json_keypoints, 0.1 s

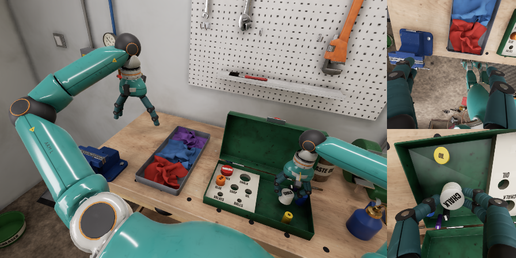R 455 -209 84, 0 0 -100, 13 99 0, 37, tips 0 -27 145, 12 26 146, -12 27 146. L 416 357 298, 0 0 -100, 0 -100 0, 126, tips 0 75 145, 12 -74 147, -12 -74 147. Base. Camera -119 7 665, 81 22 -55, 29 -96 5
{"right": {"points": [455.3, -209.1, 204.0, 451.5, -237.0, 84.0, 458.7, -180.8, 84.0], "thumb": [0.0, -27.3, 145.4], "index": [11.5, 26.2, 146.3], "middle": [-11.5, 26.7, 146.4]}, "left": {"points": [415.9, 357.4, 417.6, 416.3, 284.1, 297.8, 416.0, 430.2, 297.5], "thumb": [0.0, 75.1, 145.4], "index": [11.5, -74.1, 146.5], "middle": [-11.5, -74.1, 146.5]}, "base": [0.0, 0.0, 0.000]}

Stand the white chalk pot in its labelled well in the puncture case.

{"right": {"points": [471.3, -181.9, 203.6, 468.9, -202.6, 83.6, 473.1, -160.9, 83.6], "thumb": [0.0, -18.2, 143.3], "index": [11.5, 19.7, 144.6], "middle": [-11.5, 19.0, 144.6]}, "left": {"points": [415.8, 357.5, 417.0, 416.2, 284.1, 297.2, 415.9, 430.2, 296.8]}, "base": [-0.1, -0.2, 0.000]}
